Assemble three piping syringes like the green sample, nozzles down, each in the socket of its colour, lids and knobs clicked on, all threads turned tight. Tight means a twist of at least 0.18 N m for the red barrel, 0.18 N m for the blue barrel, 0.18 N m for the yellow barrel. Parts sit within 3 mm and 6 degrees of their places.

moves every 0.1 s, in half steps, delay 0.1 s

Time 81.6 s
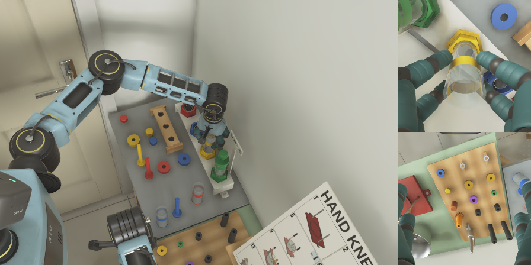C559 R473758317500600500492500600112t519434631i519566631m481566631r481434631e494713244 L522796421500600500410500543021t518519631i519481631m481481631r481519631e448721425

L499498498500510500500t500496500i500505500m500504500r500496500
L499498498500550500500t500496500i500501500r500501500
L499498498500594500500t500498499i500505498m500504499r500495498
L498498499502626501500t500494497i500513495m500511496r500487495
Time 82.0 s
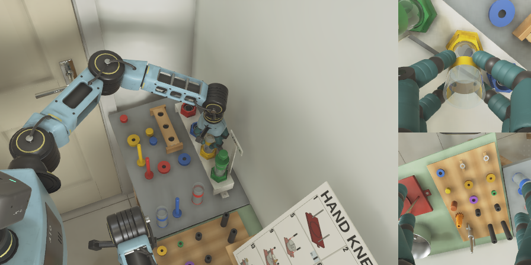C559 R473758317500600500492500600112t519434631i519566631m481566631r481434631e494713244 L522796421500600500418500557016t519515631i519484632m481484631r481518631e448721425

L498498499502636501500t500490495i500519491m500517492r500480491
L499498498502640499500t500489495m500517492r500482492
L499498498501640498500t500490496m500516493r500483493e502496499
L497498497500642500500i500516493m500515494
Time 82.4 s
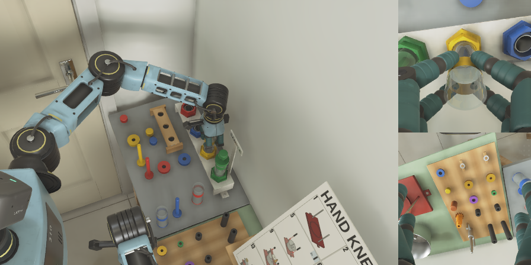C559 R473758317500600500492500600112t519434631i519566631m481566631r481434631e494713244 L522796421500600500486500599010t519513629i519487630m481486630r481514630e447721425

L496496499502642501500t499491497
L499498498502642501500
L499498498502640501500
L499498498500640500500
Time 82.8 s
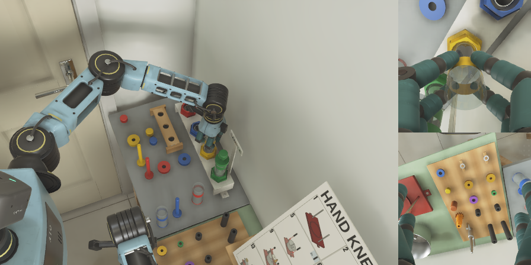C559 R473758317500600500492500600112t519434631i519566631m481566631r481434631e494713244 L522796421500600500566500575010t519513630i519487630m481486630r481514630e448721425

L496498499501640498500
L496498499501642498500
L496498499502634499500e504496499
L499498498502594501500
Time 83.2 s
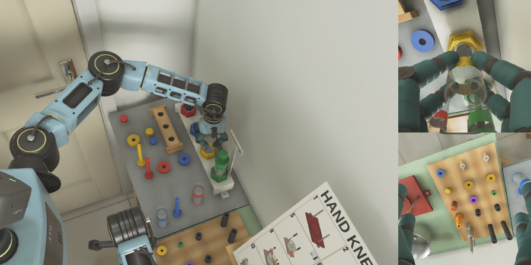C559 R473758317500600500492500600112t519434631i519566631m481566631r481434631e494713244 L522796421500600499600500500010t519513630i519487630m481486630r481514630e447722425

hold
L499496498500516500500
hold
hold
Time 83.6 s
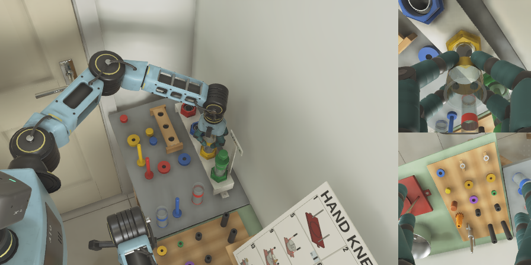C559 R473758317500600500492500600112t519434631i519566631m481566631r481434631e494713244 L522796421500600500595500469011t519513630i519487630m481486630r481514630e448721425

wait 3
Lt500496498i500508497m500508497r500491497
L498498499500498500500t501500500i500499500m500501500r500501500
Lt500502500i500498500m500498500r500502500
L499498498500490500500t500503500i500497500m500496500r500503500
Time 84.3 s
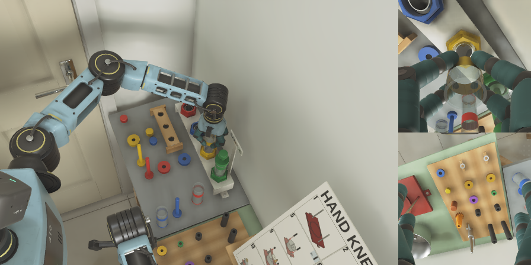C559 R473758317500600500492500600112t519434631i519566631m481566631r481434631e494713244 L522796421500600500595500470012t519514630i519486630m481486630r481515630e448721425

L499498498501450498500t499503500
L499498498501406498500
L497498497500376500500r500501500
L496498499500364500500i500499500
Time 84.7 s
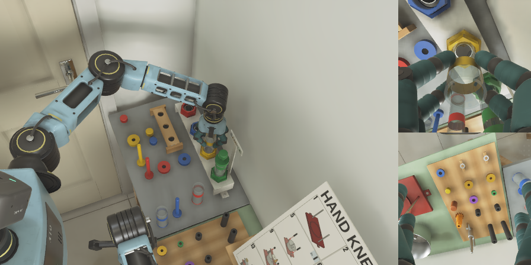C559 R473758317500600500492500600112t519434631i519566631m481566631r481434631e494713244 L522796421500600500600500495018t519518630i519483630m481482630r481518630e447721425

L498498499499360502500
L498498499500358500500
L499498498500358500500e505496497
L497498497500360500500
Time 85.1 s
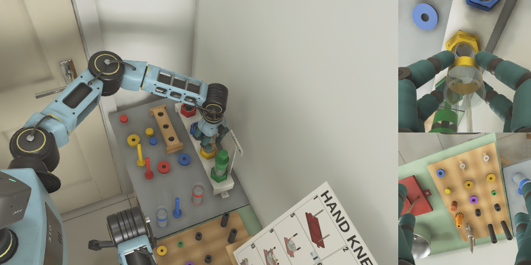C559 R473758317500600500492500600112t519434631i519566631m481566631r481434631e494713244 L522796421500600500570500571020t519518630i519482631m481481630r481518630e447721425

L499498498498360499500
L499498498498360499500
L499498498500358500500
L497498497500358500500m500501500
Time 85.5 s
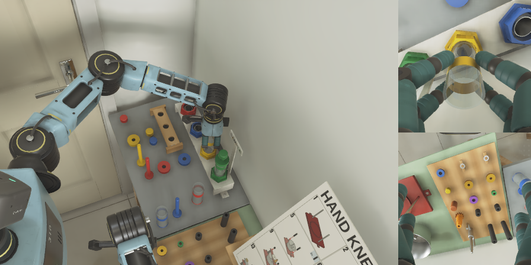C559 R473758317500600500492500600112t519434631i519566631m481566631r481434631e494713244 L522796421500600500493500600020t519518630i519482631m481482630r481518630e447721425

L497498497500360500500e507496498
L498498499498368499500
L498498499498406499500
hold
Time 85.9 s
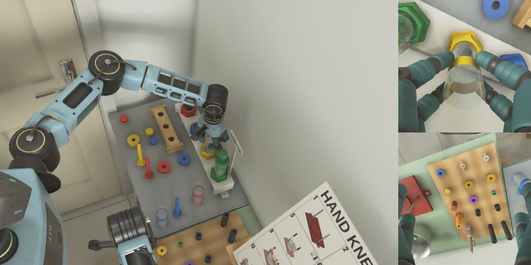C559 R473758317500600500492500600112t519434631i519566631m481566631r481434631e494713244 L522796421500600500421500561020t519518630i519482631m481482630r481518630e448721425

L497498497500484500500
hold
hold
hold
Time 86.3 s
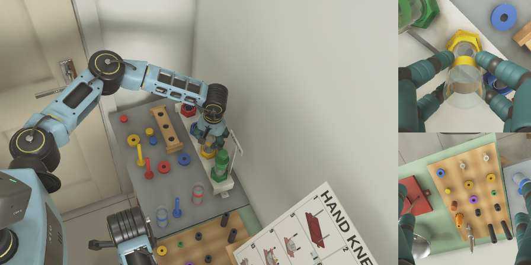C559 R473758317500600500492500600112t519434631i519566631m481566631r481434631e494713244 L522796421500600500409500542020t519518630i519482631m481482630r481518630e448721425

Lt500497501i500504501m500503501r500497501
L498496499500502500500
Lt500497501m500503501r500496501
L498498499500510500500t500499500m500501500r500499500
L499500498500550500500t500495498i500509496m500508497r500492497
L499500498500594500500t500491496i500517493m500515494r500485493
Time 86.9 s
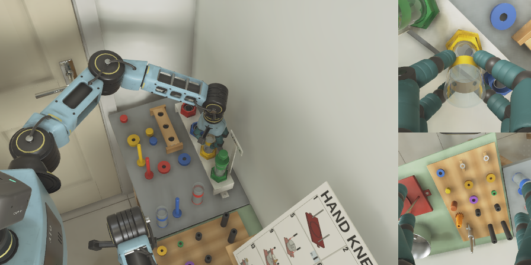C559 R473758317500600500492500600112t519434631i519566631m481566631r481434631e494713244 L522796421500600500410500544017t519516631i519483632m481484631r481517632e448721425

L499500498502626499500t500488495i500521490m500519491r500480491
L499498498502636499500i500519491m500517492
L499498498502640501500m500515493r500482492
L498498499502640501500e505496497
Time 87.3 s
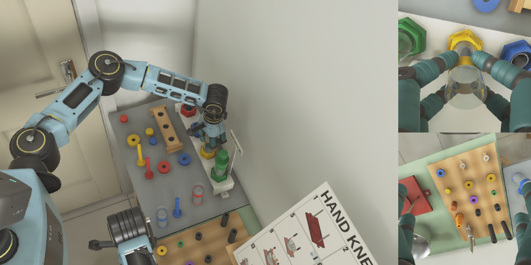C559 R473758317500600500492500600112t519434631i519566631m481566631r481434631e494713244 L522796421500600500456500590011t519514630i519487630m481487630r481514630e447721425

L498498499500642500500
L499498498500642500500i500517492
L499498498502642501500
L497498497502640499500
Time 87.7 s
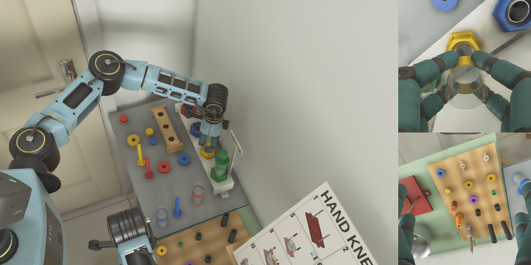C559 R473758317500600500492500600112t519434631i519566631m481566631r481434631e494713244 L522796421500600500539500592011t519514630i519487630m481488630r481514630e448721425

L497498497501640498500
L498498499500640500500
L498498499502642501500
L499498498502634499500e507496498
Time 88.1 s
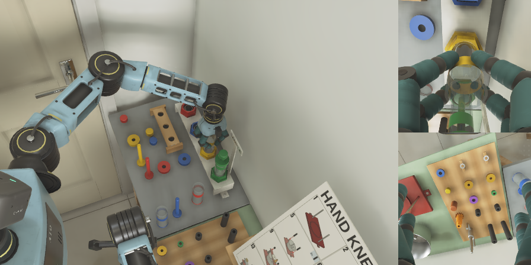C559 R473758317500600500492500600112t519434631i519566631m481566631r481434631e494713244 L522796421500600499595500532011t519514630i519487630m481488630r481514630e447722425

L499498498502594499500
hold
L498496499500516500500
Lt499494498i500512495m500509497r500488495
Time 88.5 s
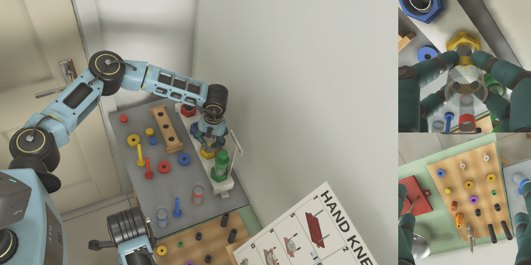C559 R473758317500600500492500600112t519434631i519566631m481566631r481434631e494713244 L522796421500600500596500471011t519514630i519487630m481488630r481514630e448721425

hold
hold
L497498497t499495498i500509496m500507497r500491496
L497498497501498498500t500498499i500503499m500503499r500497499
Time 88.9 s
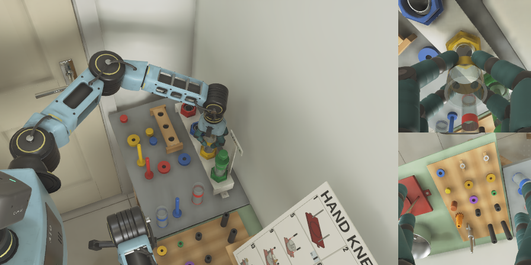C559 R473758317500600500492500600112t519434631i519566631m481566631r481434631e494713244 L522796421500600500595500469012t519514630i519486631m481487630r481515630e448721425

Lt500501500i500499500m500499500r500501500
L499498498500490500500t500503500i500497500m500497500r500503500
L499498498500450500500t500504500i500497500m500496500r500504500
L499498498500406500500r500503500
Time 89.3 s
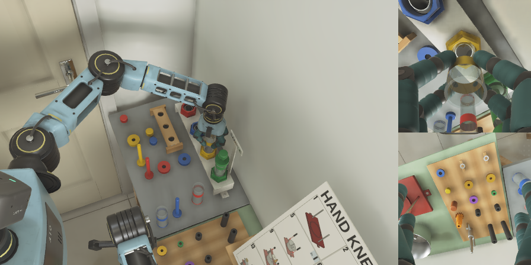C559 R473758317500600500492500600112t519434631i519566631m481566631r481434631e494713244 L522796421500600500596500474017t519517630i519483631m481485630r481517631e447721425

L499498498500374500500
L498498499500364500500
L498498499500360500500
L498498499500360500500
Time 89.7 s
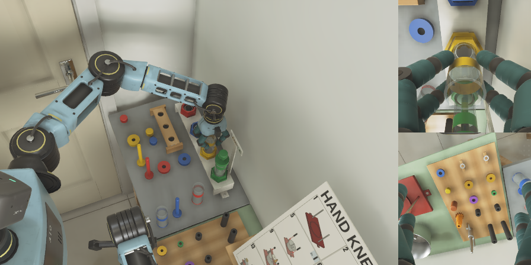C559 R473758317500600500492500600112t519434631i519566631m481566631r481434631e494713244 L522796421500600500589500545021t519519630i519482631m481482630r481519631e447721425

L497498497500358500500e505494497
L497498497498358499500
L499498498498360499500
L499498498500360500500
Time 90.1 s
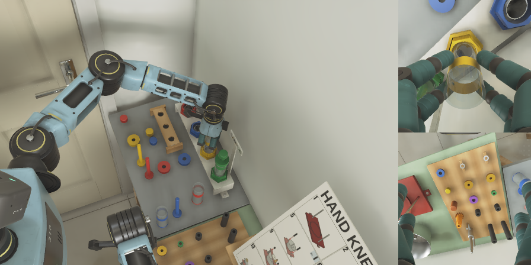C559 R473758317500600500492500600112t519434631i519566631m481566631r481434631e494713244 L522796421500600500524500597021t519519630i519482631m481482630r481520631e448721425

L499498498500360500500
L499498498500360500500
L496498499498358499500i500499500
L496498499498366499500m500499500
